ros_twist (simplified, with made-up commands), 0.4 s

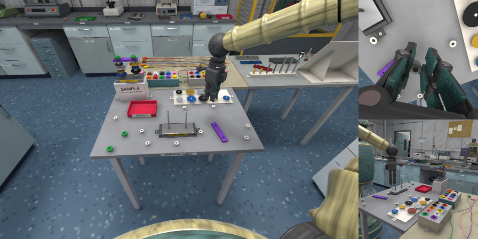R 706 -352 149, 2 0 -100, 57 -82 1, 18. Camera 130 -24 594, 70 -20 -68, -28 -96 0

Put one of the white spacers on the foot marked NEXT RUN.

twist: {linear: {x: -0.049, y: 0.162, z: 0.106}, angular: {x: 0.01, y: 0.00, z: 0.66}}
gripper: {position: 0.010}
